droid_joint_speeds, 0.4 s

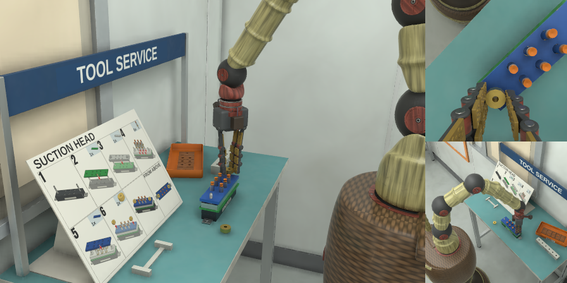R joints 15 12 39 94 0 35 -160, 532 -135 92, -1 0 -100, 57 82 0, 25. Torso joints 251. Base. Camera 45 985 605, 41 -85 -34, -90 -44 3

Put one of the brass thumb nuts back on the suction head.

[0.00, 0.01, 0.01, 0.00, 0.00, -0.02, 0.00, 0.85, 0.000, 0.000, 0.000, 0.000]
